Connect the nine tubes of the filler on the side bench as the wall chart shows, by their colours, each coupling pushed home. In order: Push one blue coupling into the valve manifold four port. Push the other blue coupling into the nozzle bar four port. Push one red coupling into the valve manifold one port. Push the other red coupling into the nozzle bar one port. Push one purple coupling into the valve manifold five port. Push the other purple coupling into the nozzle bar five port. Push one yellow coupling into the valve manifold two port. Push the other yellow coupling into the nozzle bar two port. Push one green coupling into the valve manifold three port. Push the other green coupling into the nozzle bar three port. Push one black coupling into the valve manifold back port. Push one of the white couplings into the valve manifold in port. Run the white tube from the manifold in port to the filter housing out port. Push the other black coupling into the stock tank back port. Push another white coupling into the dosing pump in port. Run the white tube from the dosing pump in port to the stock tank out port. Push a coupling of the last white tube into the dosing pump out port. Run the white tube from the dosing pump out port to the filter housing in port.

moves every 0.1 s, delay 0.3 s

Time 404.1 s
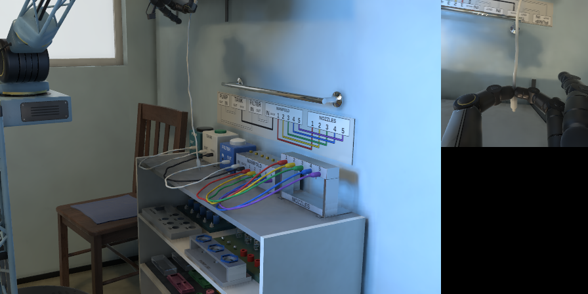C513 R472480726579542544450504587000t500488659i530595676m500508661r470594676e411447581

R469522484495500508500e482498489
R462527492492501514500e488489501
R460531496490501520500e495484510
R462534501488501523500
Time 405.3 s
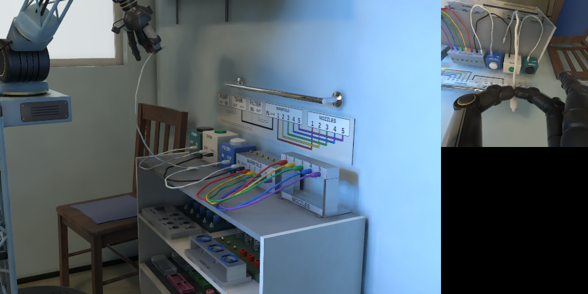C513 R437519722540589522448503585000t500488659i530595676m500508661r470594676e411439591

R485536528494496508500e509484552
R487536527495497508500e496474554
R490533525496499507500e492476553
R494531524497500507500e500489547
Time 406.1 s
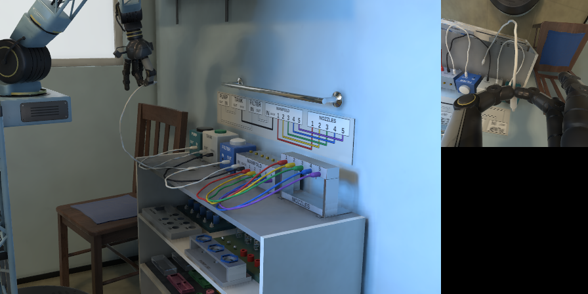C513 R426550746516598507440504580000t500488659i530595676m500508661r470594676e422427637

R512541528497500505500e535539536
R516545523498501504500
R520547517499501503500
R523546511499502503500
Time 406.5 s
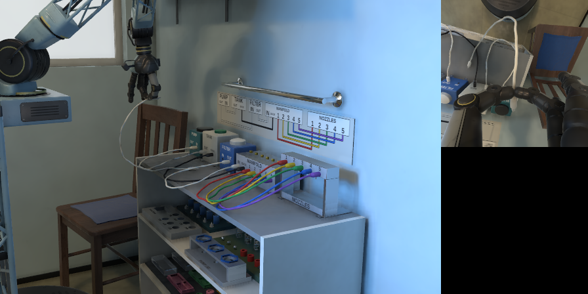C513 R429565758507600503439502579000t500488659i530595676m500508661r470594676e436438653

R526547509500503502500e522538514
R527546509500503501500e520538512
R527546509500504500500
R526546511501504500500
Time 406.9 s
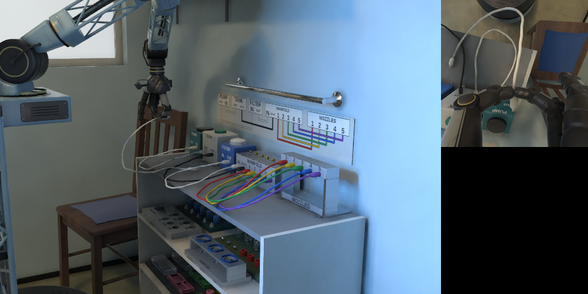C513 R438586765501600499441501581000t500488659i530595676m500508661r470594676e448455666

R523543512501504500500
R517533511501503499500
R511522509e505519510
R505510505501501499500
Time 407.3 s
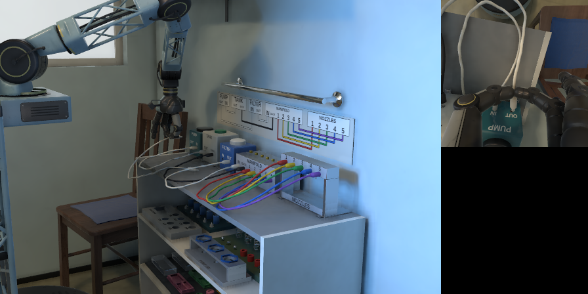C513 R449607769499600499446500584000t500488659i530595676m500508661r470594676e456472673

hold
hold
hold
hold
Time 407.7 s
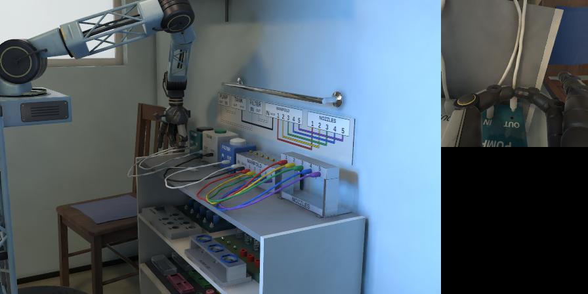C513 R453615772499600499448500586000t500488659i530595676m500508661r470594676e459481677

hold
hold
hold
hold
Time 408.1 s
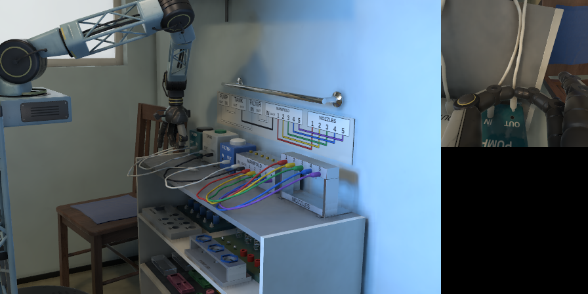C513 R453615772500600500448500586000t500488659i530595676m500508661r470594676e458481677

hold
hold
hold
hold
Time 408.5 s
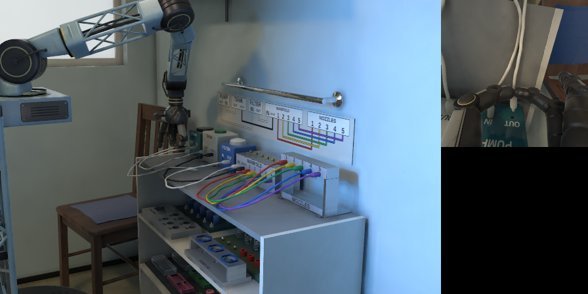C513 R453615772500600500448500586000t500488659i530595676m500508661r470594676e458481677

hold
hold
hold
hold
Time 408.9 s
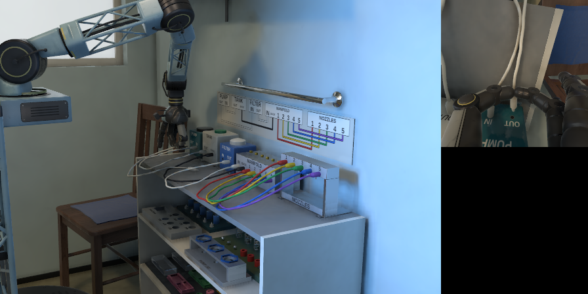C513 R453615772500600500448500586000t500488659i530595676m500508661r470594676e458481677

hold
R501499501
R503499502
R504499502
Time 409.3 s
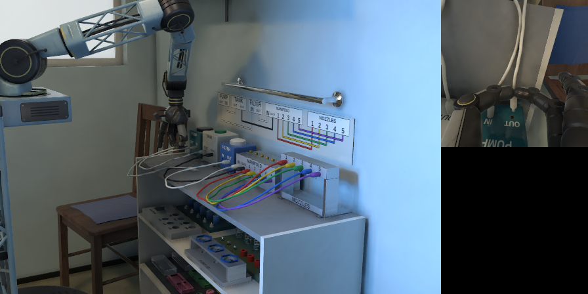C513 R453615772500600500448500586000t500488659i530595676m500508661r470594676e458481677

R504499502
R504499502
R505499502
R505499502
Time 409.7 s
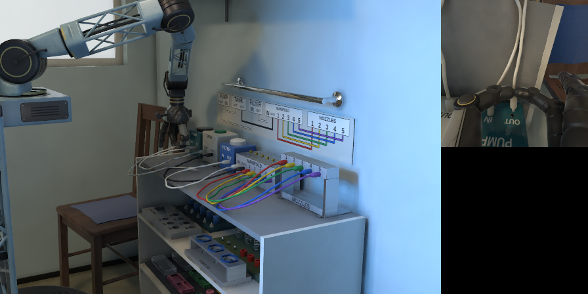C513 R455615773500600500448500586000t500488659i530595676m500508661r470594676e459481677

R504499502
R503500502
R502501501
R502501501
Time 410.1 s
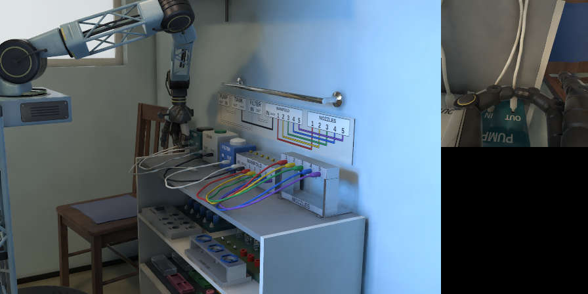C513 R457614774500600500448500586000t500488659i530595676m500508661r470594676e459481677

R502501501
R502502501
R501502501
R502502501
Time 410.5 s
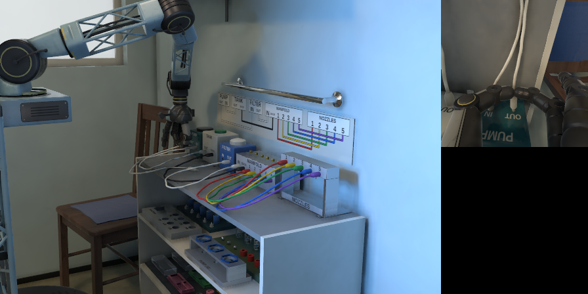C513 R458615774500600500448500586000t500488659i530595676m500508661r470594676e459482678

R503502502
R502501503
R501499503
R502498503
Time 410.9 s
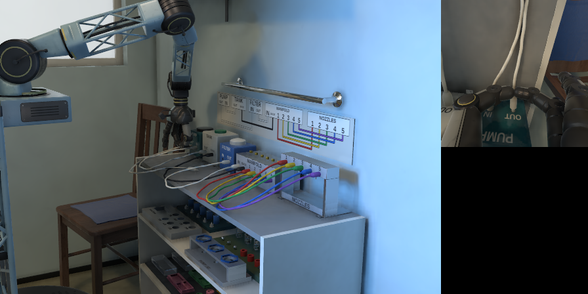C513 R458616775500600500448500586000t500488659i530595676m500508661r470594676e459483678

R503498503
R504499503t500520486
R506499503t500518487m500472479r500501500
R507498503t500518488i500501500m500473480
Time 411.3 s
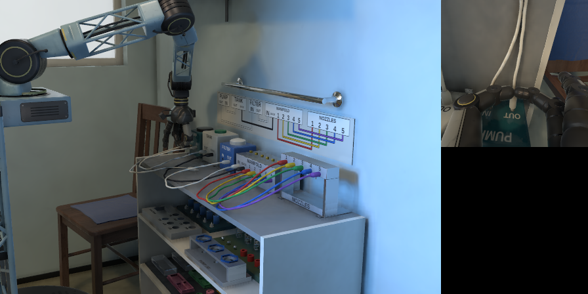C513 R459616775500600500448500586000t500488659i530595676m500508661r470594676e459483679

R507498504t500516489i500503499m500476483r500503499
R508498505t500513491i500504498m500479486r500505498
R510498505t500511493i500506497m500482489r500507497
R511498504t500509494i500508496m500486491r500508496
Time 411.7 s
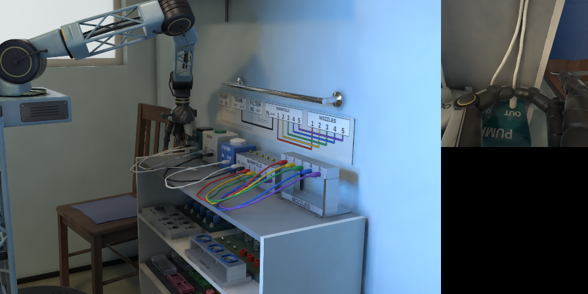C513 R460615776500600499448500585000t500488659i530596676m500508661r470596676e459484679

R509498504t500507496i500509495m500489494r500508495
R510498504t500505497i500509494m500492496r500509494
Rt500505496i500509494r500509494
Ri500507495r500508495
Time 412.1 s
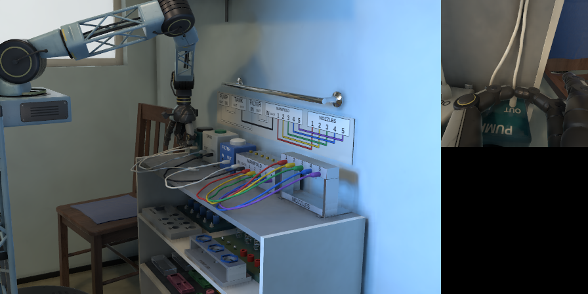C513 R461615777499600499448500585000t500487660i530604672m500509662r470604672e459484680

Ri500505496r500505496
R509498503i500504498r500503498
R504499500i500503498
R498499497r500502499
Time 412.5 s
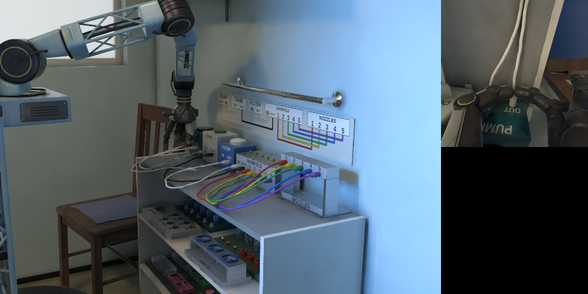C513 R461615777499600499448500585000t500487660i530614665m500509662r470615665e459484680

R496499497i500502498
R498499498m500491495
Rt500506496m500490494r500501499
Ri500504496
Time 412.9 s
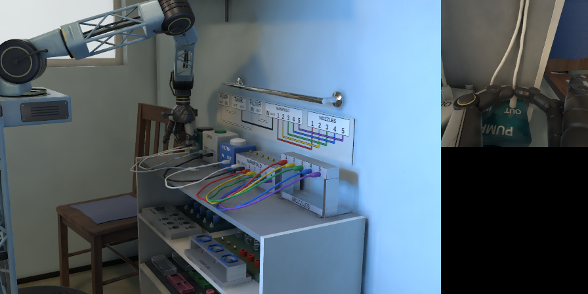C513 R460615776500600500448500585000t500487660i530613666m500509662r470617663e459483679

Rt500507496i500505496m500489494
Rt500504496m500492495r500502498
Rt500499498i500508493m500501497r500504497
Rt500494498i500505496m500507498r500506495
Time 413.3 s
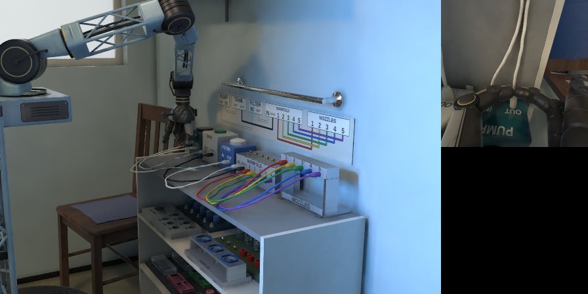C513 R460615776500600500448500586000t500487660i530615665m500509662r470618663e459483679

Rt500493499i500505496m500508499
Ri500505496m500508500r500502498
Rm500504500
Rm500501500
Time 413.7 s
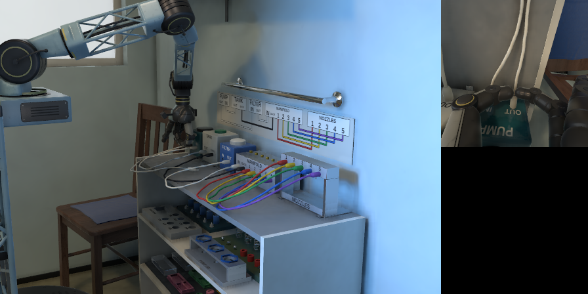C513 R460615776500600500448500586005t500485658i530621660m500513660r470624658e459483679

R500499500r500503497
R499489500
R496477498e497487492
R488471489e495478486
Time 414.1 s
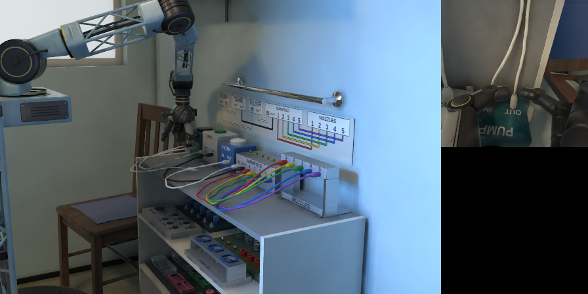C513 R460615776500600500448500586014t500480658i530625657m500518660r470622659e459483679

R479471479500501500500e493471479
R475479466500504500500e492470473
R477489455500507500500e492473467
R482496448500508501500
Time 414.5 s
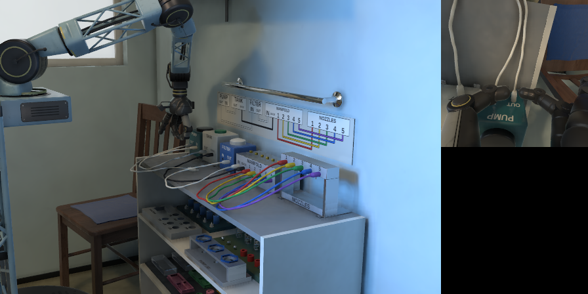C513 R456605773500600500448500586014t500480658i530625657m500518660r470622659e457477676

R486498446499508501500
R493499445499509501500
R500499445499510501500e490483458
R509500445500511501500e491488455
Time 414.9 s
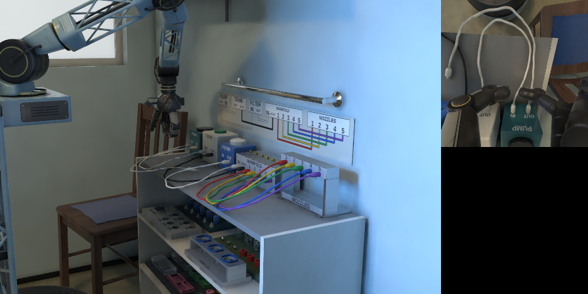C513 R447600753501600501457500590014t500480658i530625657m500518660r470622659e453464662

R516501447500512501500e490490455
R520502448500512501500e489493457
R522504450500511501500e489495459
R518514460500510500500e496503472
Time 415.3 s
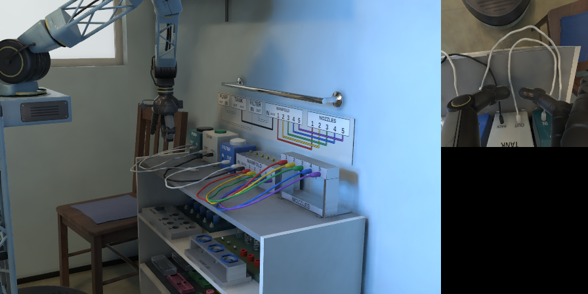C513 R448600730500600501472499596014t500480658i530625657m500518660r470622659e448456644

R513526475500507500500e502503498
R506530491500504500500e501492530
R501524504e499484550
R499513506e498487540
